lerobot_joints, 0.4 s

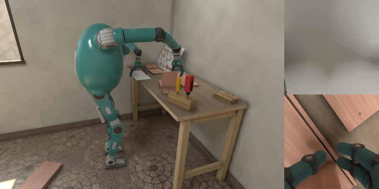R joints 101 25 -112 56 110 -63 86, 589 -97 859, 9 -10 -99, 76 -64 13, 13, tips 0 -16 145, 12 15 146, -12 14 146. L joints 57 75 -80 117 -112 63 64, 338 304 764, 0 0 -100, 100 8 0, 126, tips 0 91 135, 12 -85 140, -12 -85 139. Torso joints 485. Base. Camera -62 -1403 1325, 23 88 -41, 97 -25 1
{"right_j1.pos": 101.0, "right_j2.pos": 25.4, "right_j3.pos": -111.6, "right_j4.pos": 55.9, "right_j5.pos": 109.9, "right_j6.pos": -63.0, "right_j7.pos": 86.4, "right_grip.pos": 11, "right_thumb_x.pos": 0.0, "right_thumb_y.pos": -15.8, "right_thumb_z.pos": 145.4, "right_index_x.pos": 11.5, "right_index_y.pos": 15.2, "right_index_z.pos": 146.3, "right_middle_x.pos": -11.5, "right_middle_y.pos": 14.4, "right_middle_z.pos": 146.1, "left_j1.pos": 56.8, "left_j2.pos": 74.9, "left_j3.pos": -80.4, "left_j4.pos": 117.2, "left_j5.pos": -111.7, "left_j6.pos": 63.0, "left_j7.pos": 64.4, "left_grip.pos": 100, "left_thumb_x.pos": 0.0, "left_thumb_y.pos": 90.7, "left_thumb_z.pos": 134.9, "left_index_x.pos": 11.5, "left_index_y.pos": -85.2, "left_index_z.pos": 139.6, "left_middle_x.pos": -11.5, "left_middle_y.pos": -85.0, "left_middle_z.pos": 139.1, "t1.pos": 485.5, "forward.pos": 0.0, "left.pos": 0.0, "turn_left.pos": 0.0}

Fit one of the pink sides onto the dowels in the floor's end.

{"right_j1.pos": 101.0, "right_j2.pos": 25.3, "right_j3.pos": -111.6, "right_j4.pos": 55.9, "right_j5.pos": 109.9, "right_j6.pos": -63.1, "right_j7.pos": 86.4, "right_grip.pos": 11, "right_thumb_x.pos": 0.0, "right_thumb_y.pos": -15.8, "right_thumb_z.pos": 145.3, "right_index_x.pos": 11.5, "right_index_y.pos": 15.1, "right_index_z.pos": 146.3, "right_middle_x.pos": -11.5, "right_middle_y.pos": 13.9, "right_middle_z.pos": 145.8, "left_j1.pos": 59.0, "left_j2.pos": 77.6, "left_j3.pos": -78.5, "left_j4.pos": 120.0, "left_j5.pos": -107.8, "left_j6.pos": 65.8, "left_j7.pos": 63.7, "left_grip.pos": 100, "left_thumb_x.pos": 0.0, "left_thumb_y.pos": 87.5, "left_thumb_z.pos": 137.6, "left_index_x.pos": 11.5, "left_index_y.pos": -88.2, "left_index_z.pos": 137.6, "left_middle_x.pos": -11.5, "left_middle_y.pos": -87.0, "left_middle_z.pos": 138.1, "t1.pos": 485.4, "forward.pos": 0.0, "left.pos": 0.0, "turn_left.pos": 0.0}
